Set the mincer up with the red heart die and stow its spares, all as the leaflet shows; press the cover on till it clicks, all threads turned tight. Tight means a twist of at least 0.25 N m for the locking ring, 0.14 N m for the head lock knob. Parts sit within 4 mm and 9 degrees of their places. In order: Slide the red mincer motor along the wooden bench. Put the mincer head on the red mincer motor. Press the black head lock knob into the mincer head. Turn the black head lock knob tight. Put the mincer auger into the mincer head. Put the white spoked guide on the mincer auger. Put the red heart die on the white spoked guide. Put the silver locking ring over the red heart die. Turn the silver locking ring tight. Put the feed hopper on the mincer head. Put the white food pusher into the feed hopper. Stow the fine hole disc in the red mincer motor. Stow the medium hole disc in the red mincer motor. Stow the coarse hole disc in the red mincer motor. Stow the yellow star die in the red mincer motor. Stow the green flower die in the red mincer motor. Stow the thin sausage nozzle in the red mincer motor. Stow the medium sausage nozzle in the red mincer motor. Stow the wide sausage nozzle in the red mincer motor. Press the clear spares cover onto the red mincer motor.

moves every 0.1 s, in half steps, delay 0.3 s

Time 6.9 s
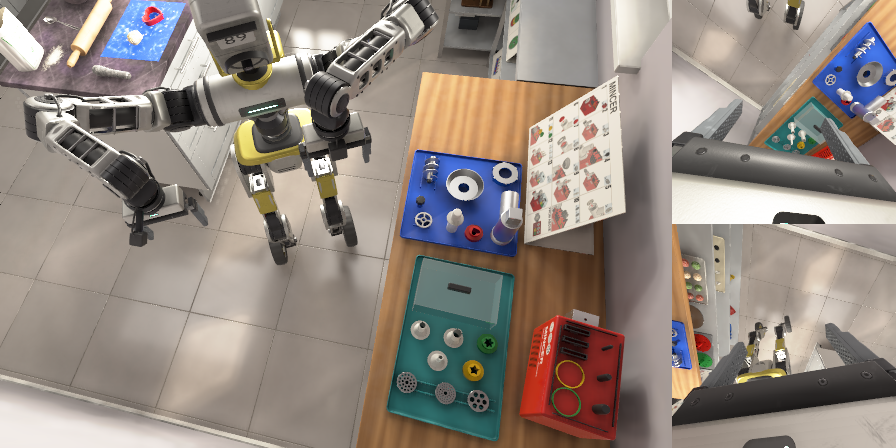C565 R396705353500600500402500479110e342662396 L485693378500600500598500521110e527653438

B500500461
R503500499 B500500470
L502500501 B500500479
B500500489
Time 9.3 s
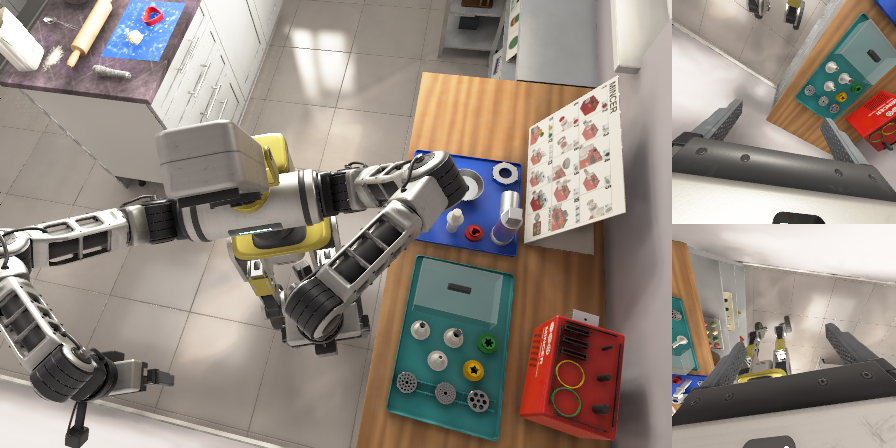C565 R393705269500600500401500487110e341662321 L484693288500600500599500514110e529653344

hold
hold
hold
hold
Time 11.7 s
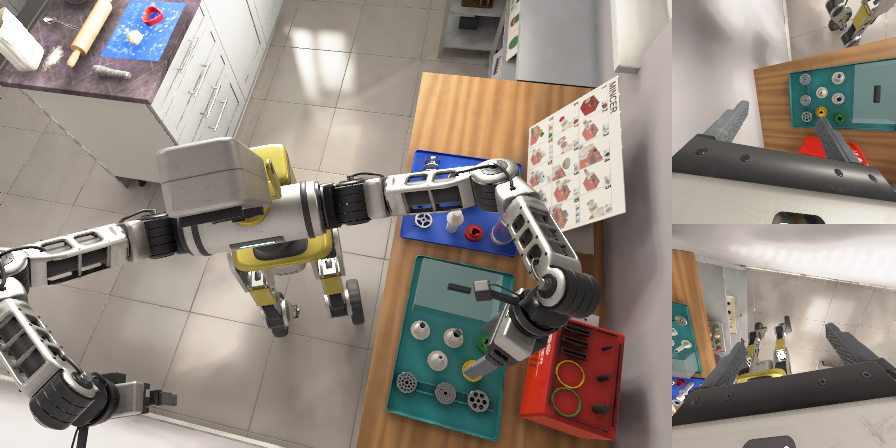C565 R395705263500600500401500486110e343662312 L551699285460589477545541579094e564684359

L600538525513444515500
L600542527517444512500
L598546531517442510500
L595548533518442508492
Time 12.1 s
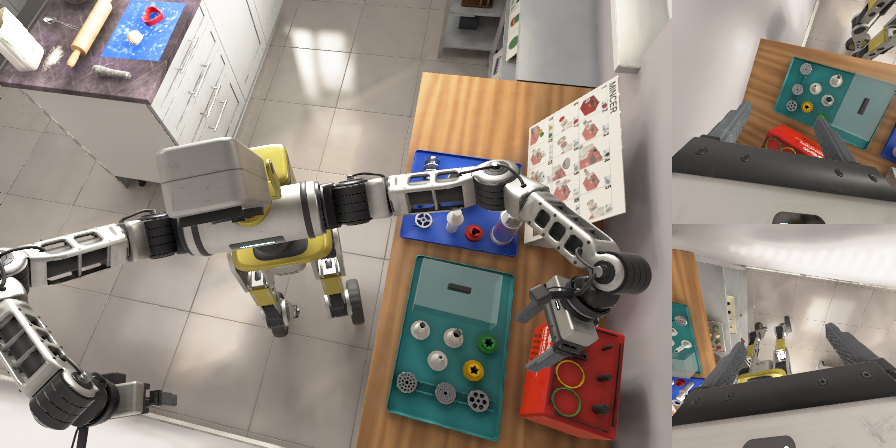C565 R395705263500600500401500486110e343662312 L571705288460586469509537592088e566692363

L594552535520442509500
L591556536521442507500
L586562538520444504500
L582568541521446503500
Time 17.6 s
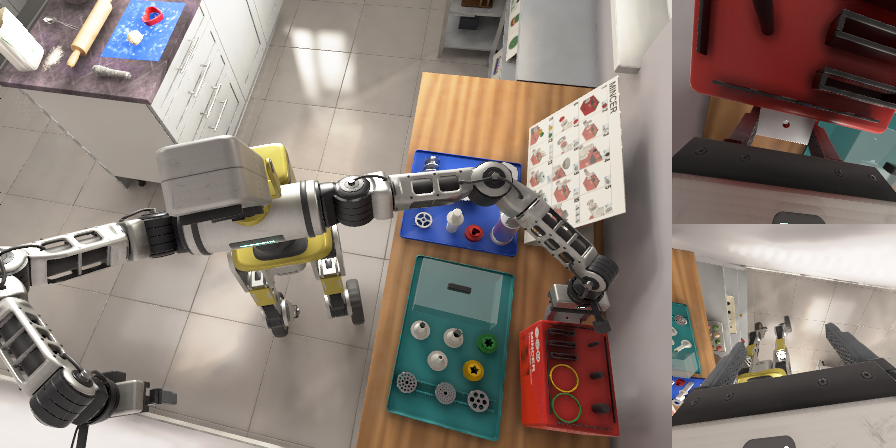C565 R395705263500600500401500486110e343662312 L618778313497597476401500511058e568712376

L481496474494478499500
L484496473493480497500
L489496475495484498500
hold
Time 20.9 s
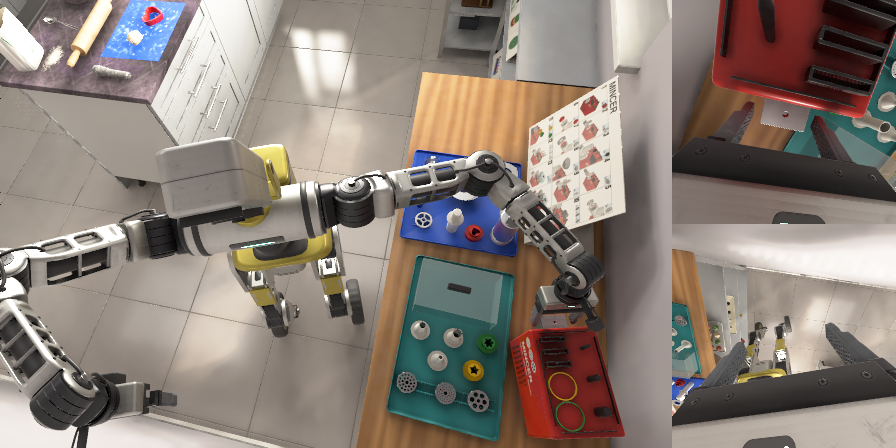C565 R395705263500600500401500486110e343662312 L610769312501596473400500496080e567715384

L471470531440524511500
L468474532440526512500e461562548
L467476535440526512500e461566533
L465478539441526513500e464562521
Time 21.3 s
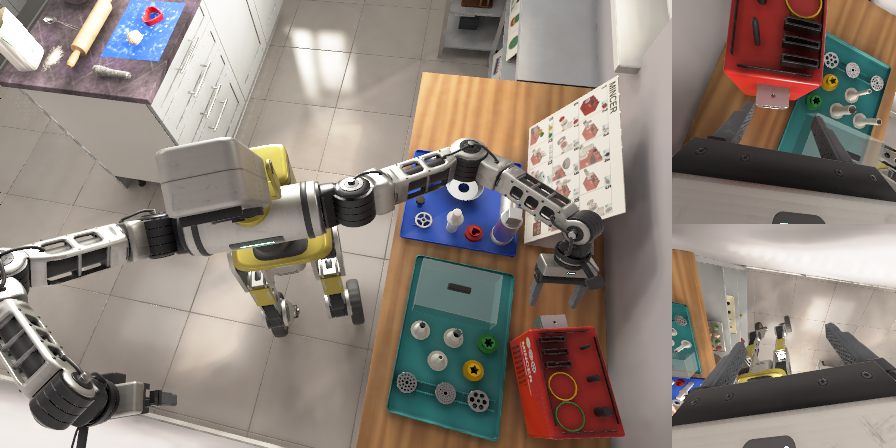C565 R395705263500600500401500486110e343662312 L606756320490583445401495510080e561721398

L460476546442524511500e466560513
L460474550447522511500e467554509
L465476548462516507500e474538508
L474482539479510504500
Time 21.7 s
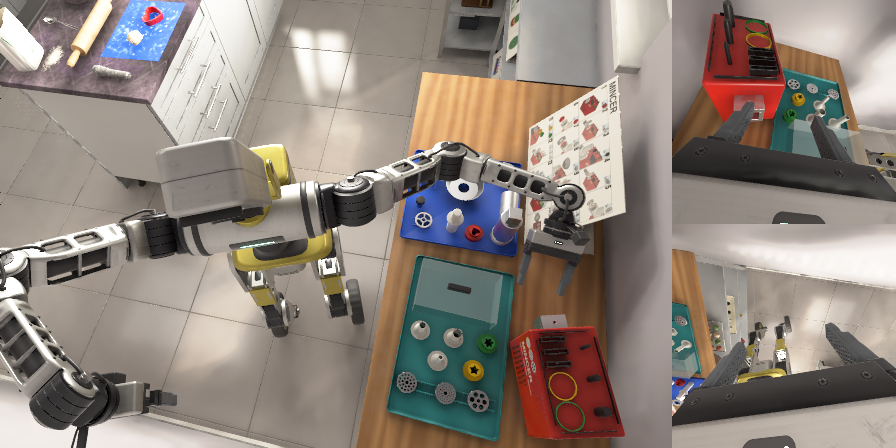C565 R395705263500600500401500486110e343662312 L598751328471550418405495531080e553735406

L486490522490506502500
hold
hold
hold
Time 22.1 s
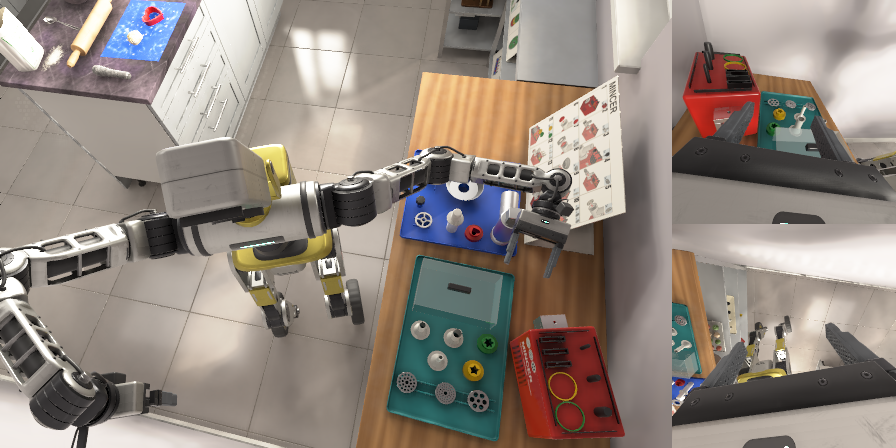C565 R395705263500600500401500486110e343662312 L592747336461527412409500541080e546744409

B499500499
B493500492
B481500478
L497498501 B466501462
R497498507 B454502449
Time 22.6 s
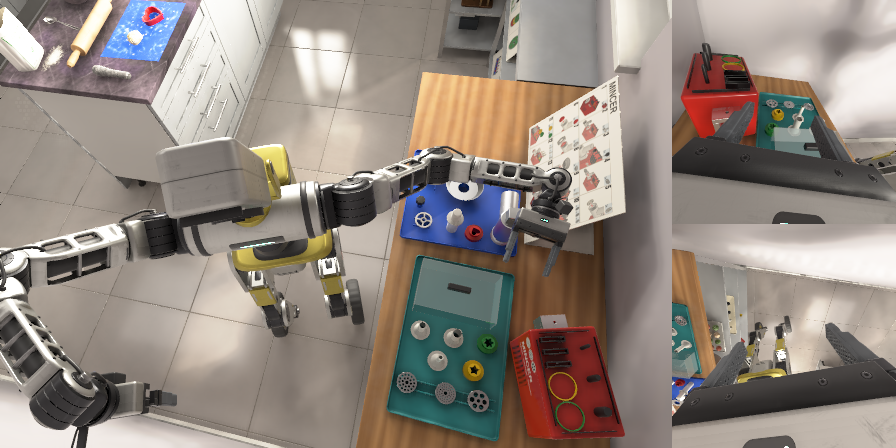C565 R395705263500600500401500486110e343662312 L591746337460526412409500542080e546744409

R497498507 L498498504 B446503439
L500500500 B441504433
B439504431
B441504433
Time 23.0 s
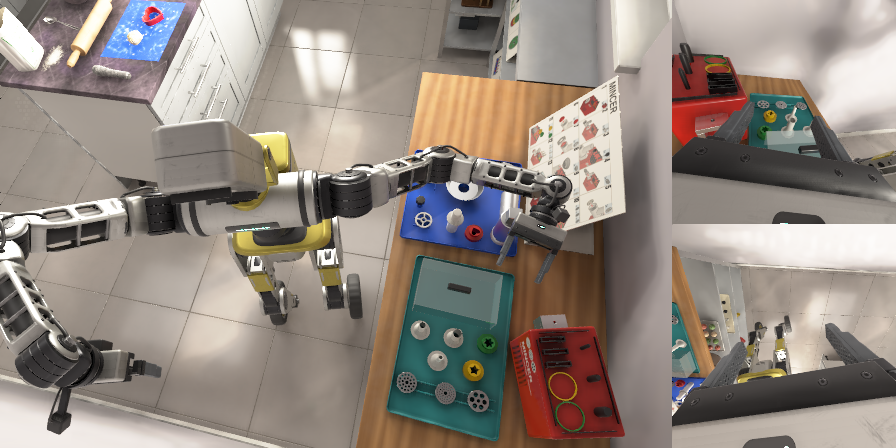C565 R383705281500600500400500496110e336662335 L586746334451526417414500551080e548744410

B446503439
B455502448
B466501460
L501502498 B479501475
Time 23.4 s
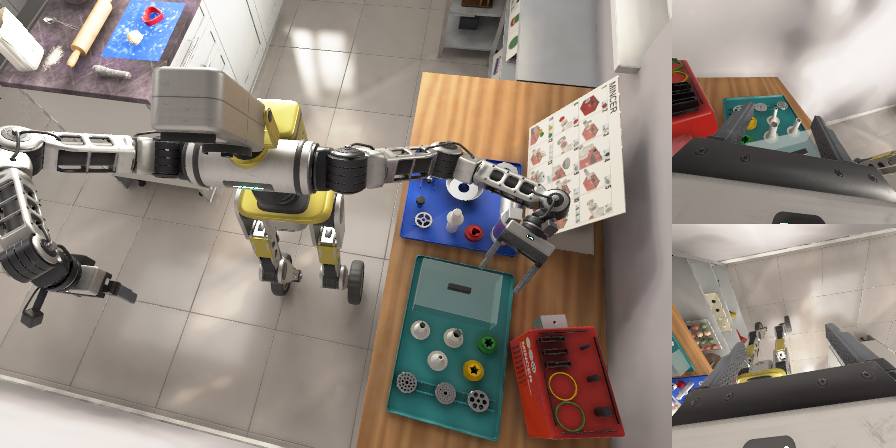C565 R364705320500600500401500516110e330662382 L574746331435526429426500568080e553744413

R501502494 B492501492
L503502499 B503500507
B509500521
R499500497 B513500533
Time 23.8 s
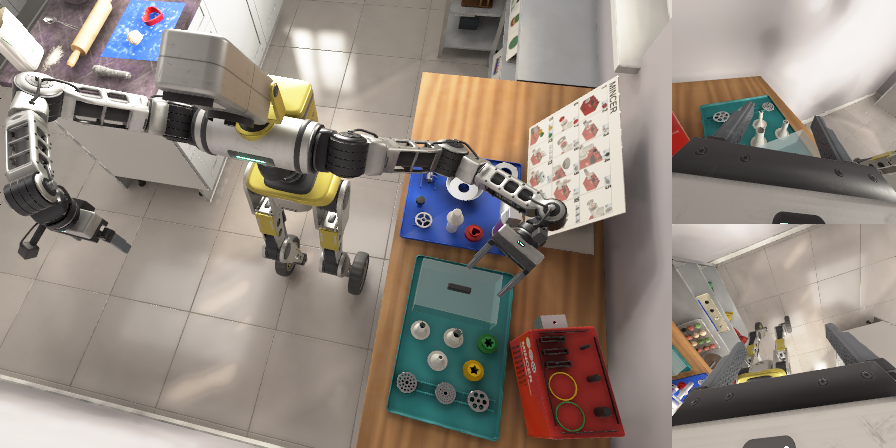C565 R357705346500600500404500529110e331662412 L566746330426526438435500576080e556744414

R503498499 L502500501 B516500545
L504500502 B520501555
B523502563
R501502498 B525502569
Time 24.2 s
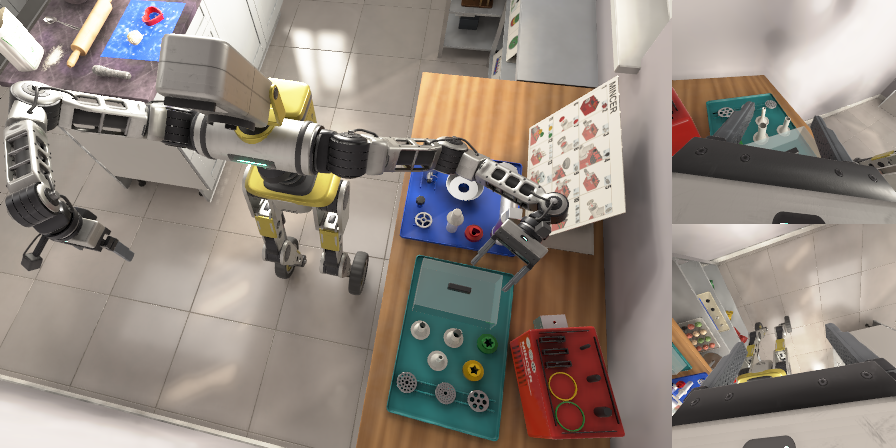C565 R361705338500600500403500523110e331662403 L571746334430526434431500573080e556744417

L500502500 B527502573
B527502575
R501500498 L500500500 B527502575
B526501571
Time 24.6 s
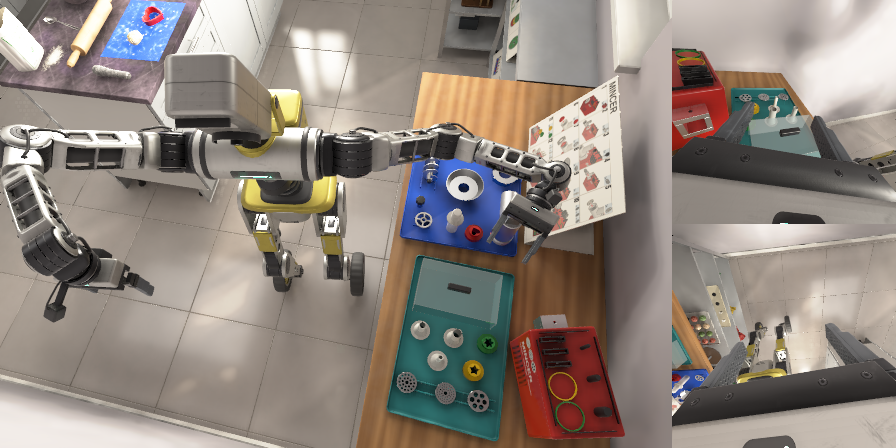C565 R377705315500600500400500505110e336662373 L584746350443526422419500559080e553744429

B524501565
B521501557
B518501548
L500500500 B514501537
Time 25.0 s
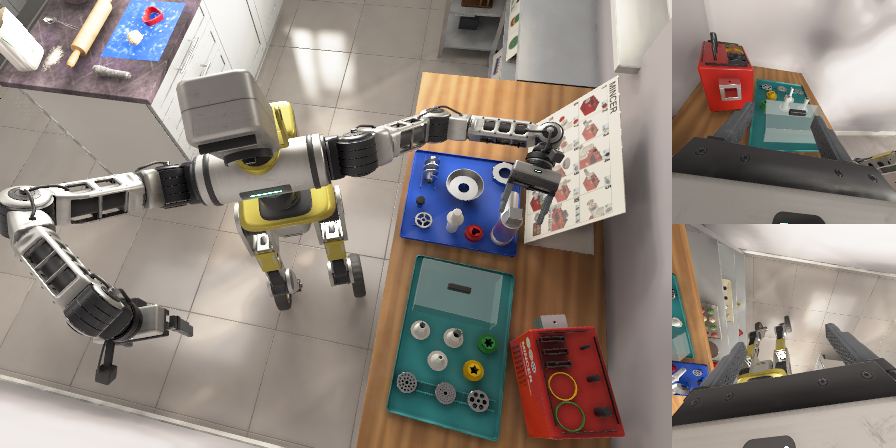C565 R398705294500600500401500485110e348662339 L594746370460526412409500541080e547744442

R497500501 L499500497 B509500524
B504500511
L499500497
hold
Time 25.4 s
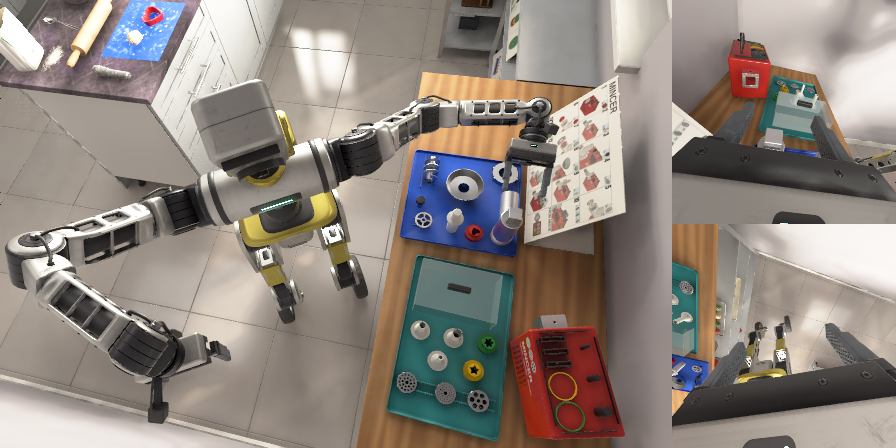C565 R420705279500600500405500468110e361662318 L600746388476526407403500525080e542744450

R499500502 L500500500
hold
hold
hold
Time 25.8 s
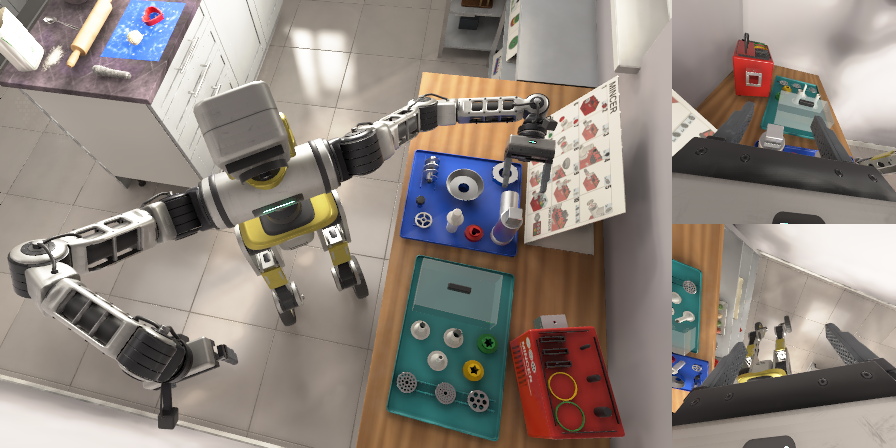C565 R423705278500600500406500466110e362662315 L600746390478526406403500523080e542744451

L502512501500500500492
L503526499500500500488
L503544499
L503554499
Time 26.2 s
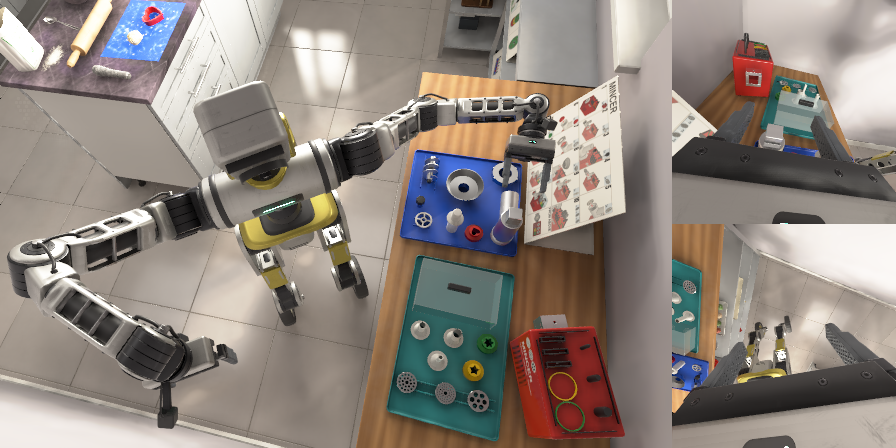C565 R422705278500600500406500466110e362662315 L600746390478526406403500523080e542744451

L501548498
L500534500
L500518500
hold
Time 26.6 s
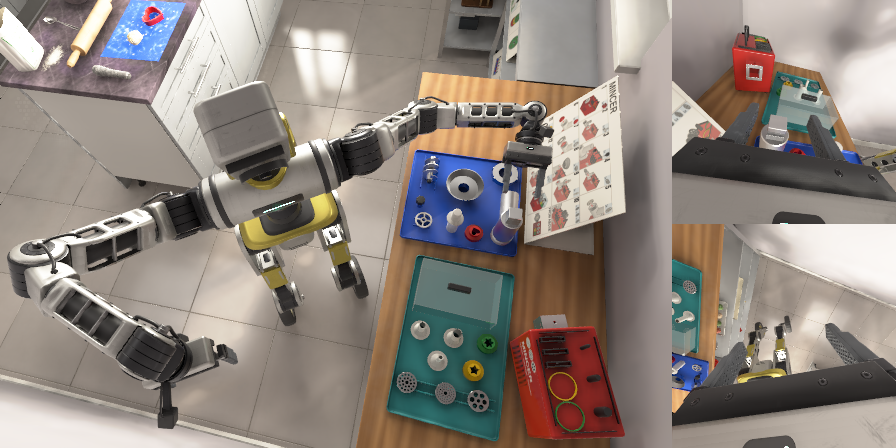C565 R422705278500600500406500466110e362662315 L600755390478526406403500523068e541746450

hold
hold
hold
hold
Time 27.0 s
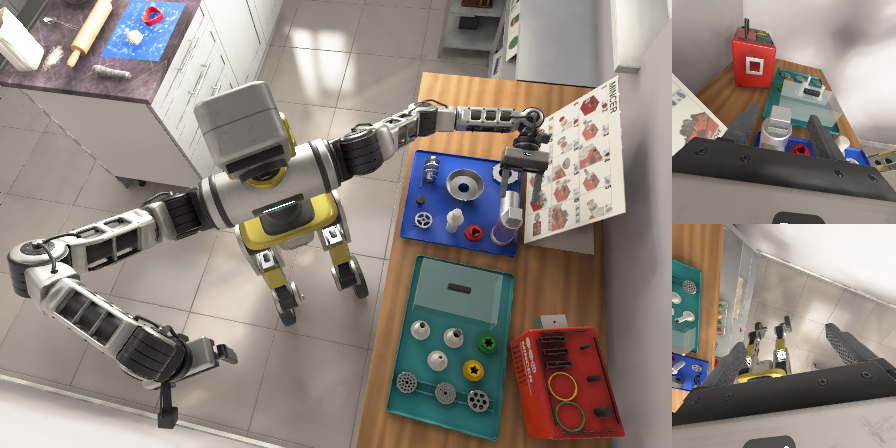C565 R422705278500600500406500466110e362662315 L600759390478526406403500523068e541747449

hold
L500530500
L502562501
L502582501e499528478
L500586500500498500500
L500580500
L500568500
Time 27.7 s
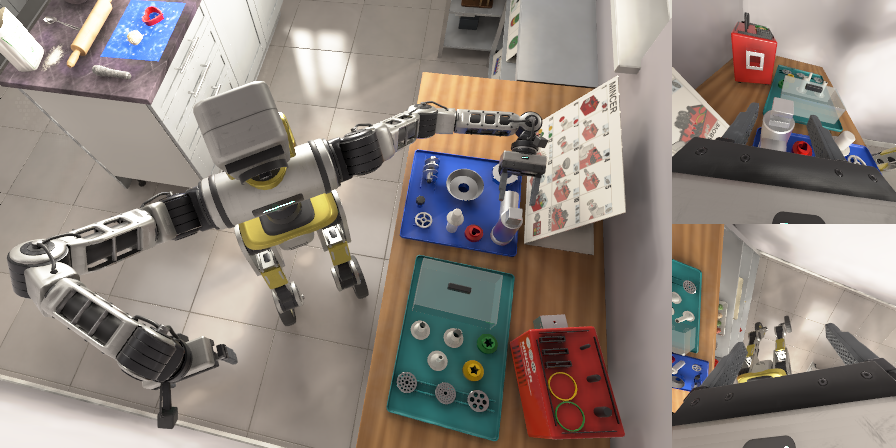C565 R422705278500600500406500466110e362662315 L601766390478526406403500523068e541748448

L500550500
L500530500
L500514500
hold
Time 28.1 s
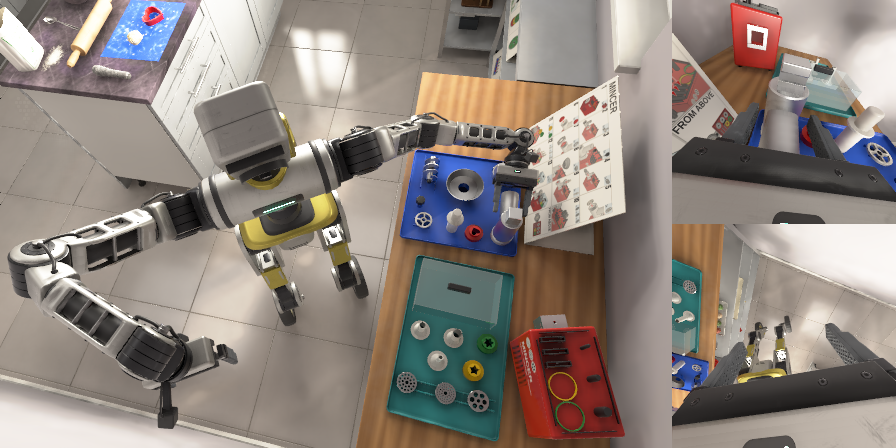C565 R422705278500600500406500466110e362662315 L601783390479526406403500522068e542754443

hold
L500500500500500500460
L500500500500500500460
L500500500500500500460
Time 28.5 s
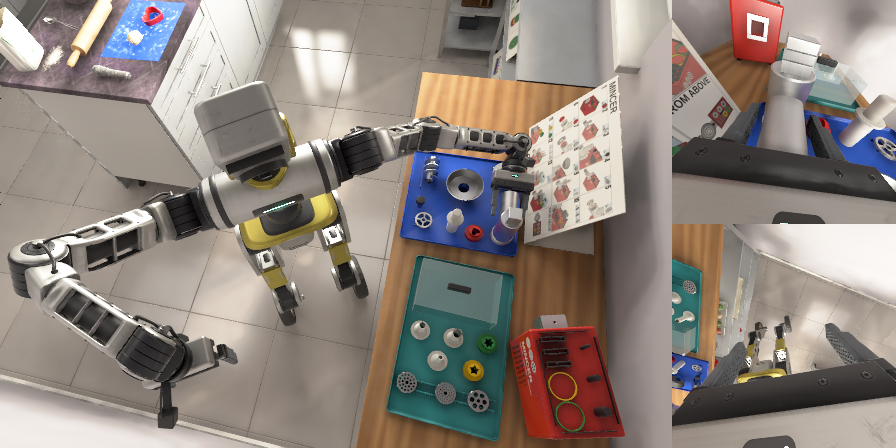C565 R422705278500600500406500466110e362662315 L601787390479526406403500522068e543754441

L500500500502500501490
L500500500502500501490
L500500500500500500490
hold
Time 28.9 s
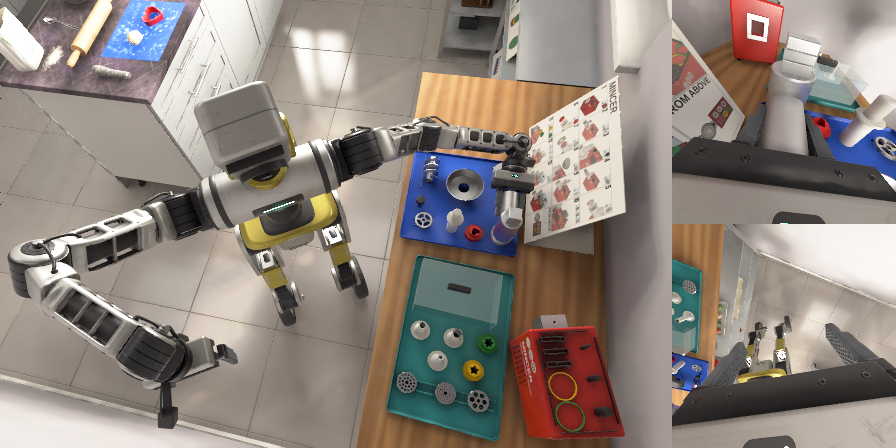C565 R422705278500600500406500466110e362662315 L601787390479526406403500522048e543754441

hold
hold
hold
L501474498504500500500
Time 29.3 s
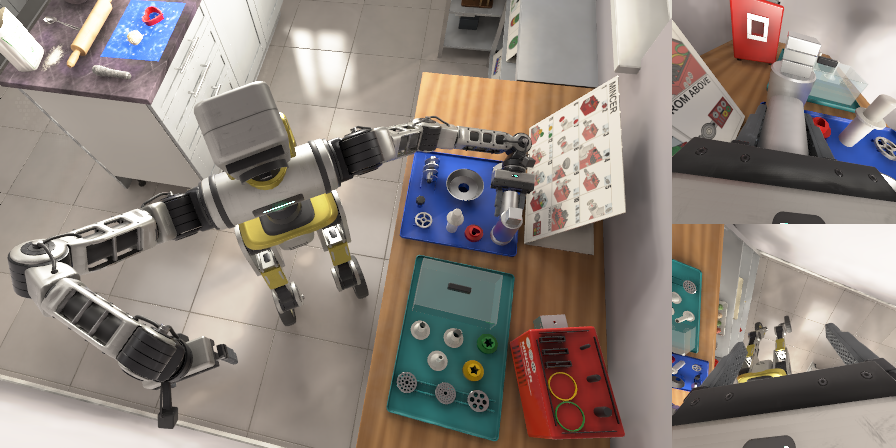C565 R422705278500600500406500466110e362662315 L601787390479526406403500522048e543754441

L501448492509498500500
L507440470528496497500
L509446449550494496500e507450534
L511456437560492494500e527436523
L511468435562492495500e546426505
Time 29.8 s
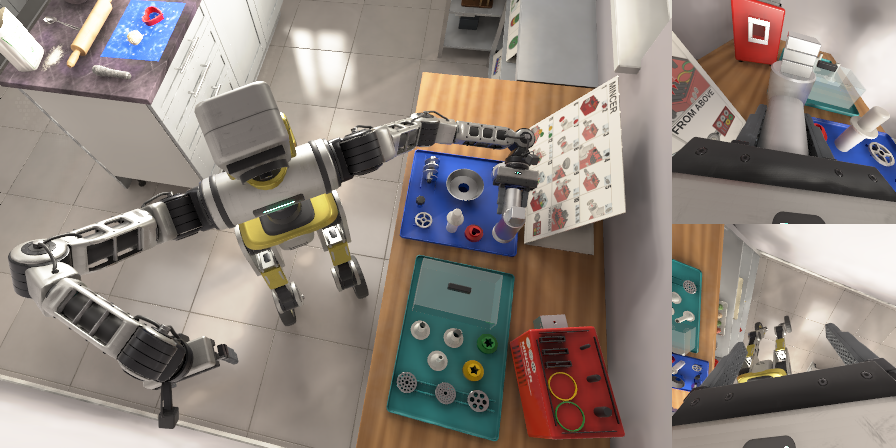C565 R423705278500600500406500466110e362662315 L601781388480533408402499521048e541752444

L511474437563492495500e562418484
L512476438564490494500e573414460
L513478436562490493500e576416438
L513480436563492495500e577416412
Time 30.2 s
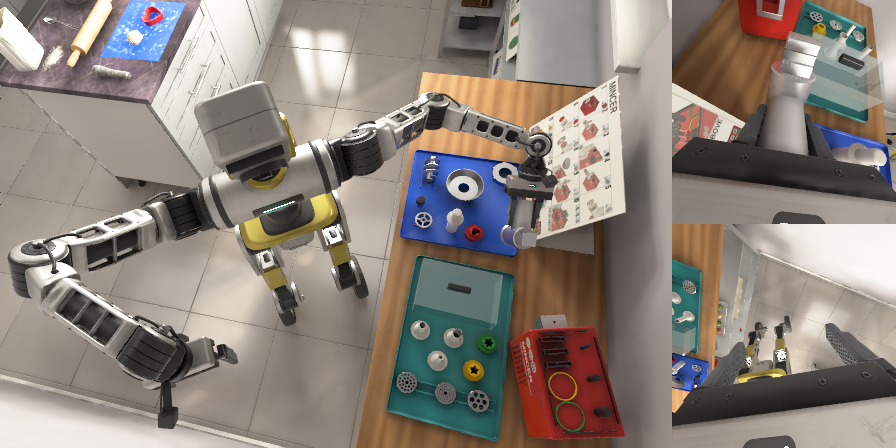C565 R422705278500600500406500466110e362662315 L604773375487572432401495514048e547739449

L511482435563492495500
L513482431564490494500
L512488429562490493500
L512488429558492493500
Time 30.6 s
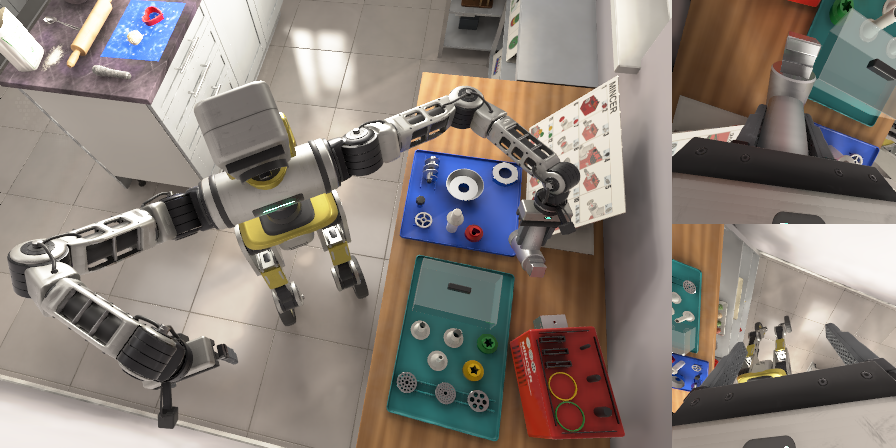C565 R423705278500600500406500466110e362662315 L606769361493596474400494505048e564720436

L508496438542496495500
L501504452523498497500
L500504476
L502500490
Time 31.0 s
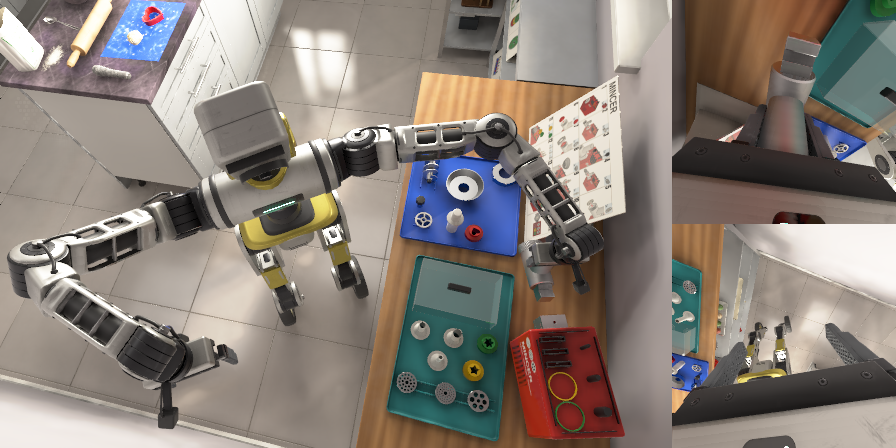C565 R423705278500600500406500466110e362662315 L609767348498599515400498497048e573704401

L501498498500500500500
L498496499500500500500
hold
hold
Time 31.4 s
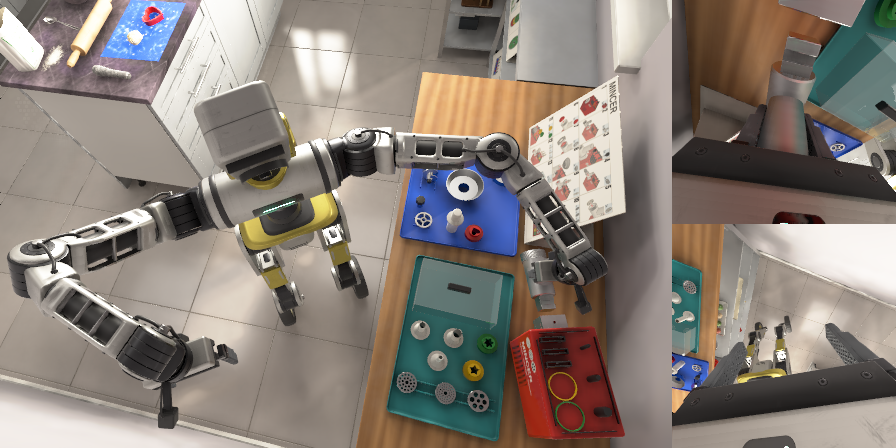C565 R423705278500600500406500466110e362662315 L609769342499597526400500496048e572703388

hold
L502500486
L504500471499502502500
L502500470
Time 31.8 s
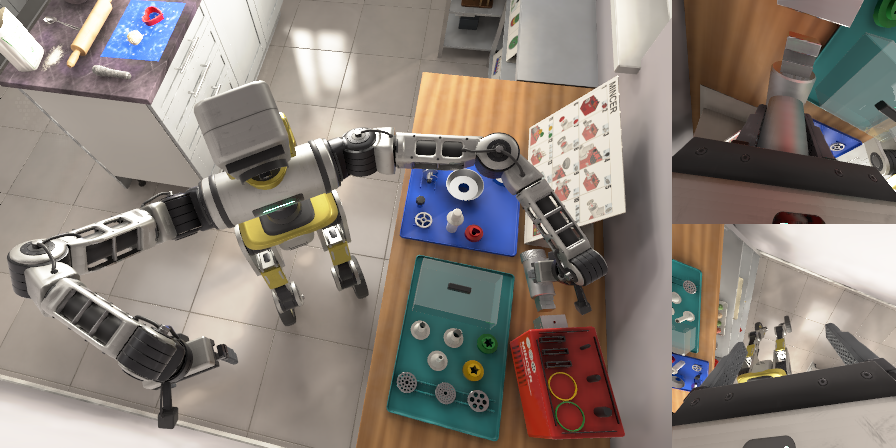C565 R423705278500600500406500466110e362662315 L609768341499597526400500496048e572703388

L502498481
L501498492499500497500
hold
hold
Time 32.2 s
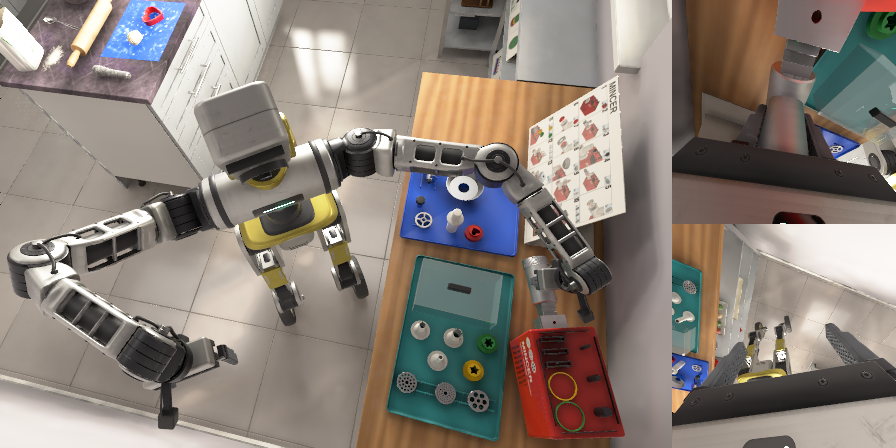C565 R423705278500600500406500466110e362662315 L610769337498597526400499496048e571703382

L500498504
L500498511
L499498513
L499496506
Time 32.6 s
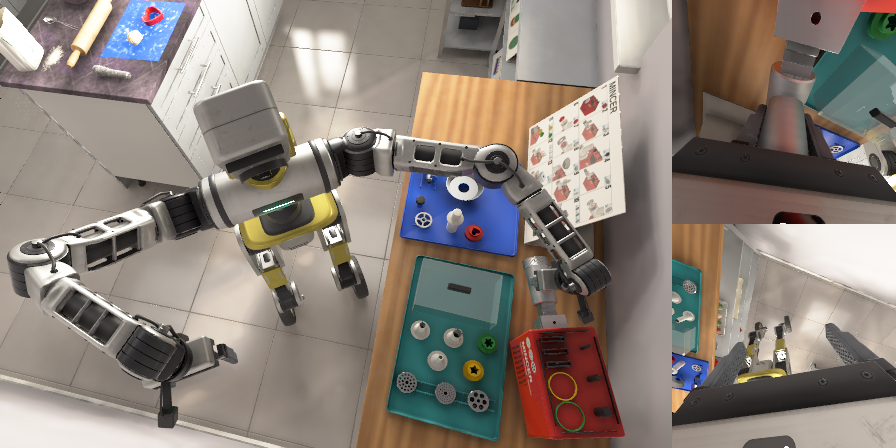C565 R422705278500600500406500466110e362662315 L610769337499596526400500497048e571703381

hold
hold
hold
hold
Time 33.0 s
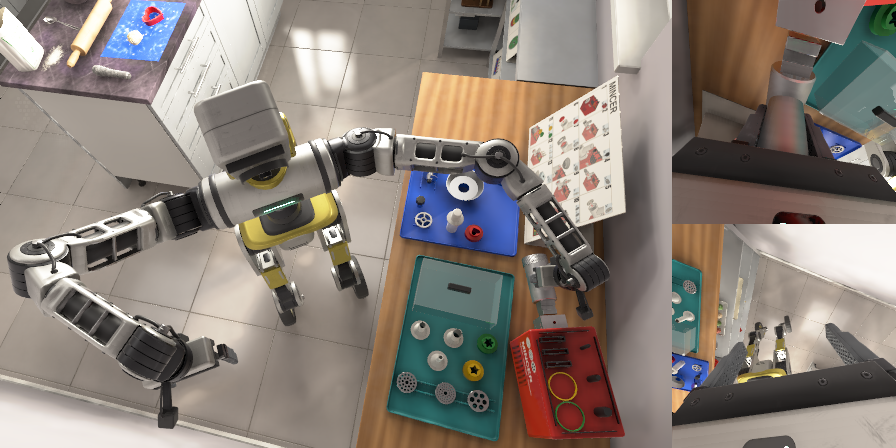C565 R422705278500600500406500466110e362662315 L610769338499597525400500496048e571703384

hold
L500498496
L500500491502500501500
L499500488
L500498489
hold
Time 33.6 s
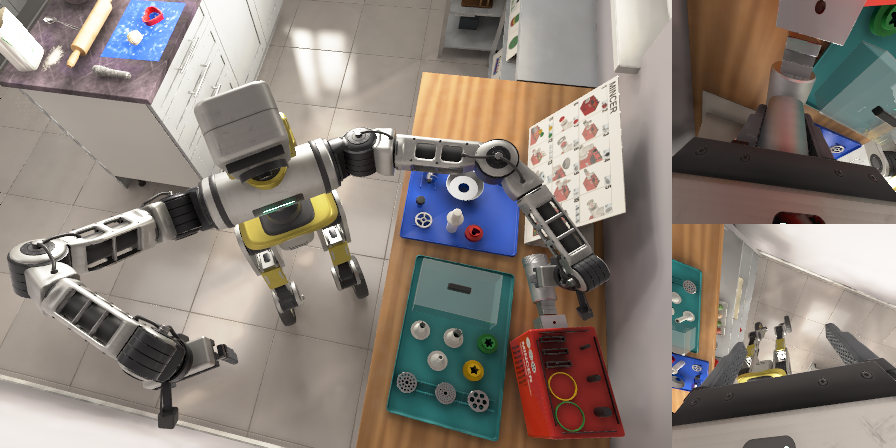C565 R423705278500600500406500466110e362662315 L610769338499597526400500496048e571703384

hold
hold
L499498502
L498498510
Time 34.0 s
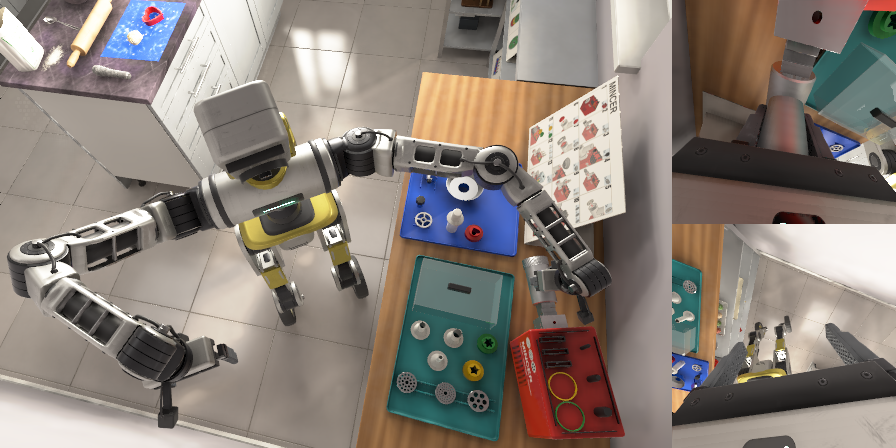C565 R422705278500600500406500466110e362662315 L610769337498596528400499497048e571704380

L500496511
L499496506
hold
L500498500
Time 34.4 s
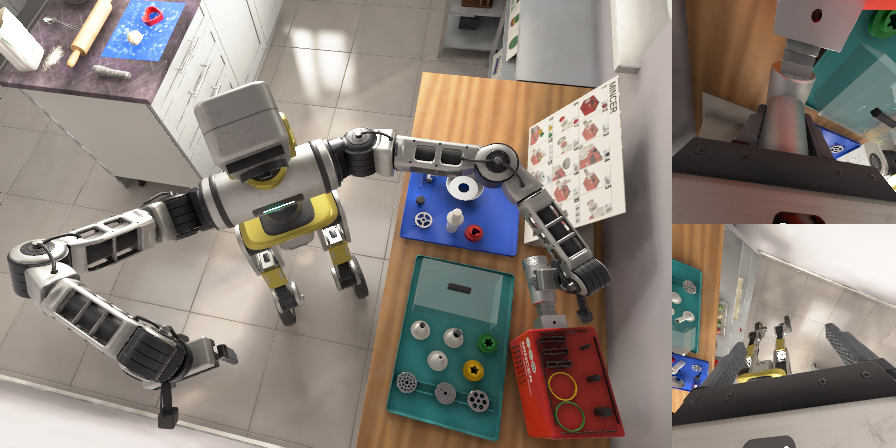C565 R423705278500600500406500466110e362662315 L610769337499596527400500497048e571703383

hold
hold
hold
L500494496
L500492489
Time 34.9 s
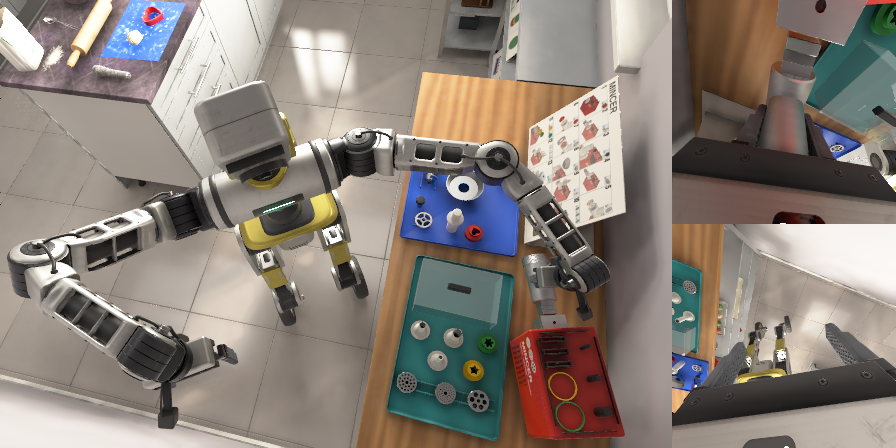C565 R423705278500600500406500466110e362662315 L610769338499596526400500496048e571703383

L501494487497500501500
L500496489
hold
hold
hold
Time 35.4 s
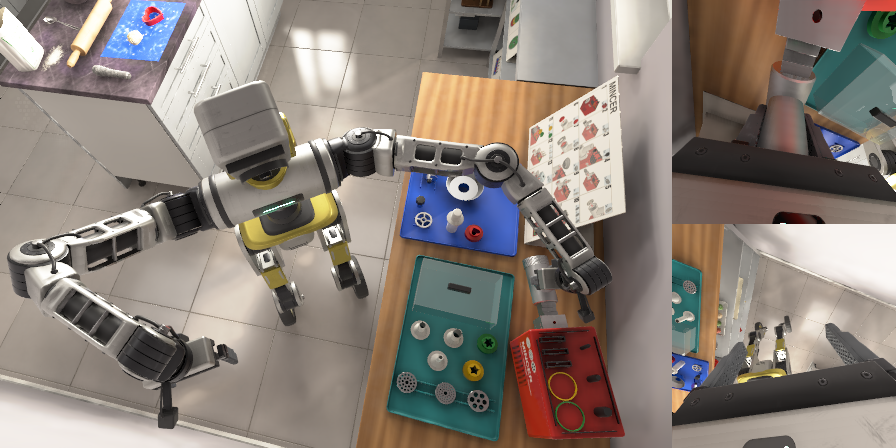C565 R422705278500600500406500466110e362662315 L610768337498597526400499496048e571703382

L500498504
L500498511
L500498511
L499496506
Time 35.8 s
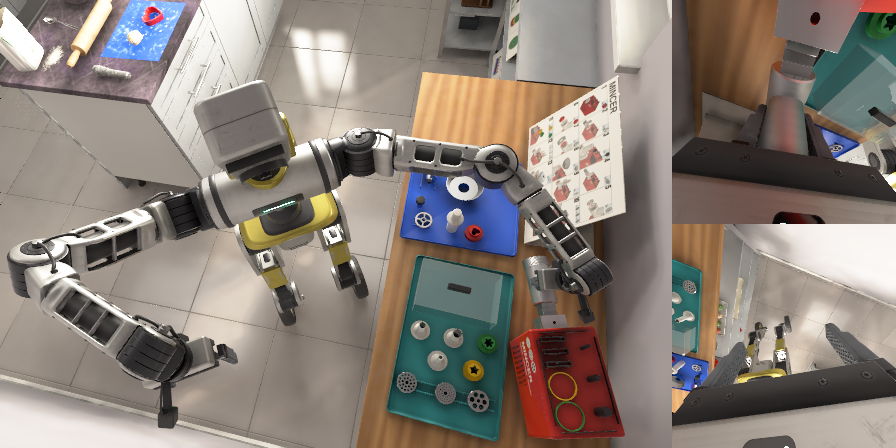C565 R422705278500600500406500466110e362662315 L610768337498596526400499497048e571703381

hold
hold
hold
hold
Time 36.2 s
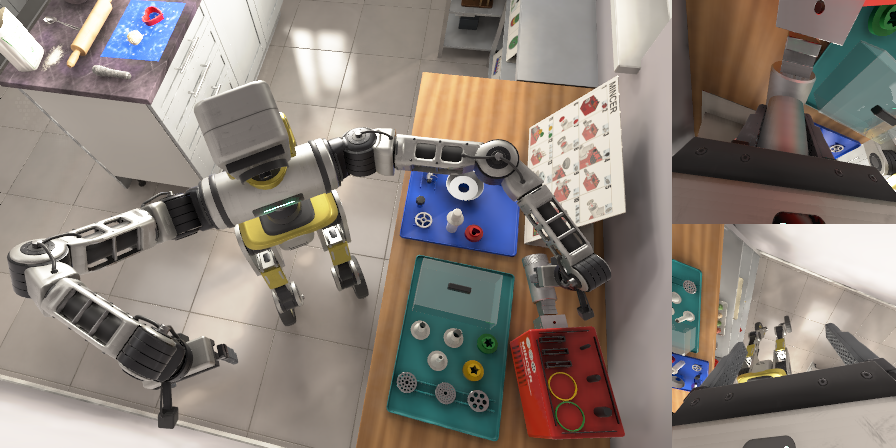C565 R423705278500600500406500466110e362662315 L610768338498597525400499496048e571703384

hold
L501500494
L502500490
L501500487
L500498489
hold
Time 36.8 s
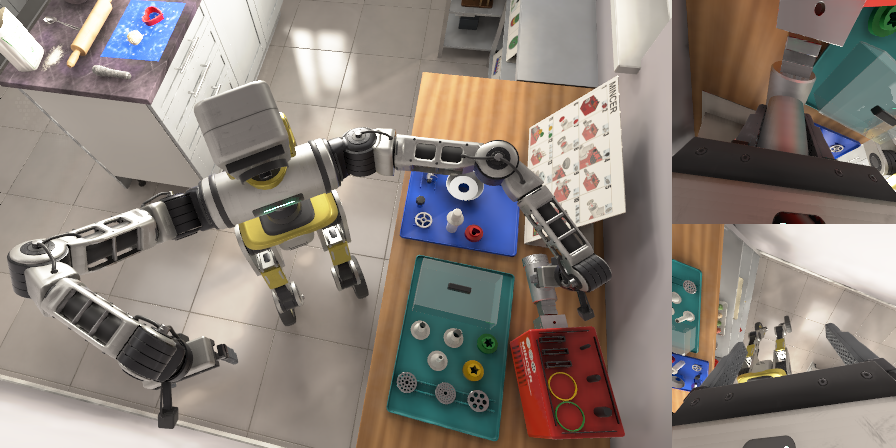C565 R423705278500600500406500466110e362662315 L610769338498597525400499497048e571703383

hold
hold
L499496502
L499496508
L500496511
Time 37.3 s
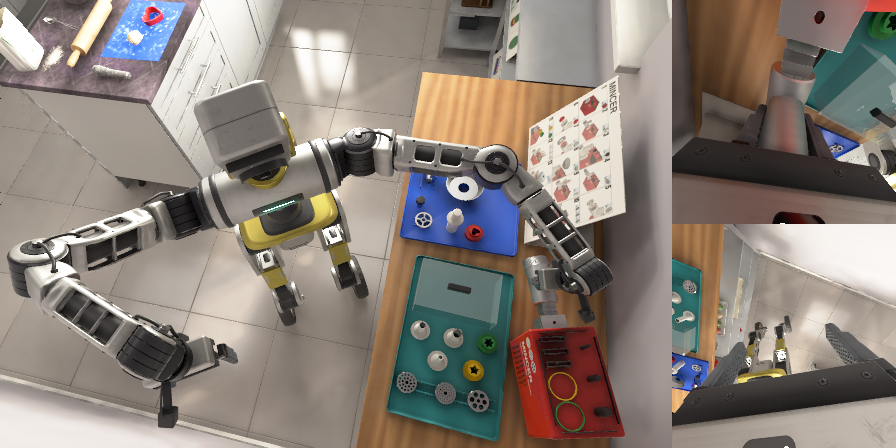C565 R423705278500600500406500466110e362662315 L610769337498596527400499496048e571704381

L499498506500500500500
hold
hold
hold
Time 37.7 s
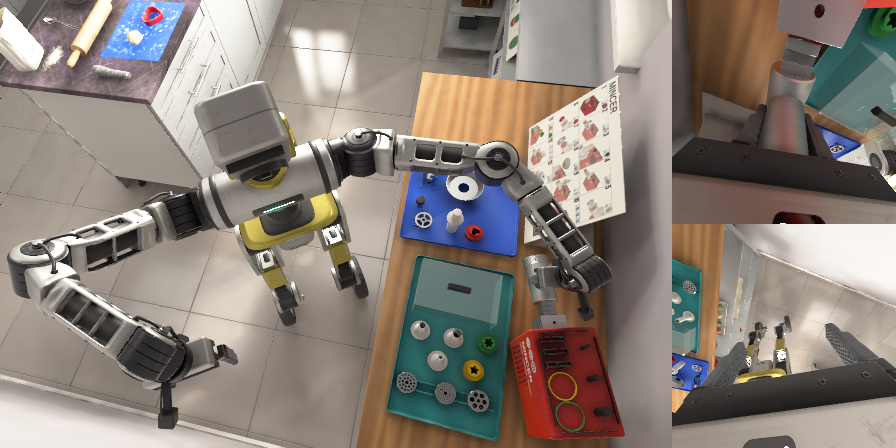C565 R422705278500600500406500466110e362662315 L610769338498597525400499497048e571703383

hold
hold
L498496495
L496496489
L496496489
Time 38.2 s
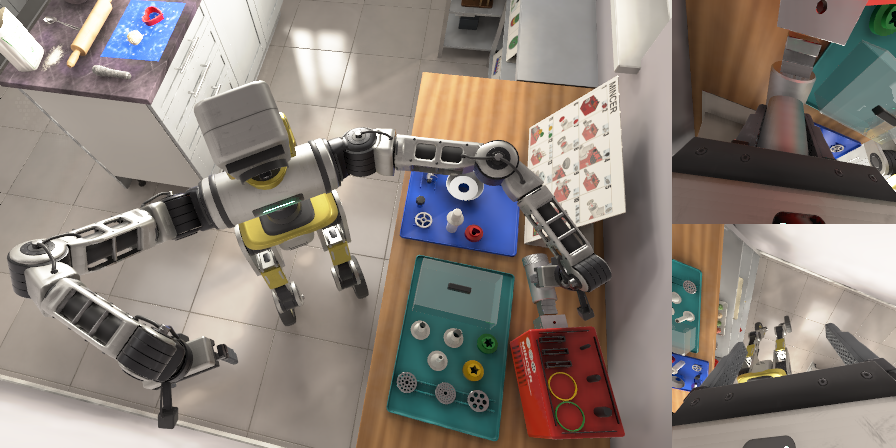C565 R423705278500600500406500466110e362662315 L610769338498597526400499497048e571704383

L498498490
hold
hold
hold
